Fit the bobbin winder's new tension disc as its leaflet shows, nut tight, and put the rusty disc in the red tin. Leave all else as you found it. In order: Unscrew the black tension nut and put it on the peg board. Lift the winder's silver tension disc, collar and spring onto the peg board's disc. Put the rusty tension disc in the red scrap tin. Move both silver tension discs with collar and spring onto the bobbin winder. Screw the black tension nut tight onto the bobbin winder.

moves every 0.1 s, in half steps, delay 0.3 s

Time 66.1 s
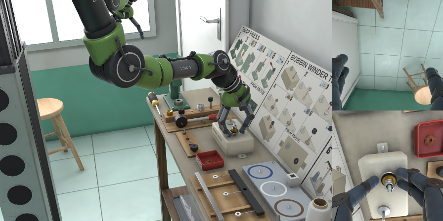C526 R546658538498600500403498477029t500477646i512523647m488523647e469578478 L445621702500600500403500477126t500575645i512426647m488426647e439562622

R500462498
R498454498
R498448498
R498444498
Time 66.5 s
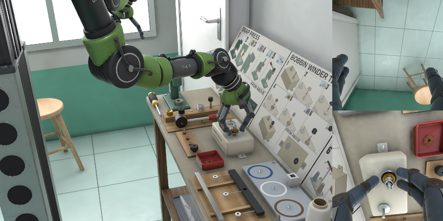C526 R547655538498600500403498477029t500477646i512523647m488523647e469579477 L445621702500600500403500477126t500575645i512426647m488426647e439562622

R498442498
R493450496
R477462495
R452480495
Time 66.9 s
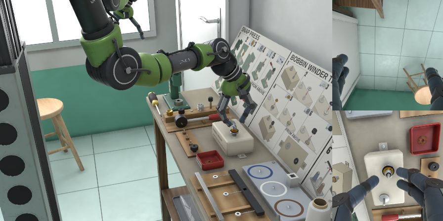C526 R547646538498600500403498477029t500477646i512523647m488523647e467579476 L445621702500600500403500477126t500575645i512426647m488426647e439562622

R424498493
R399512491
R380524487
R376536488
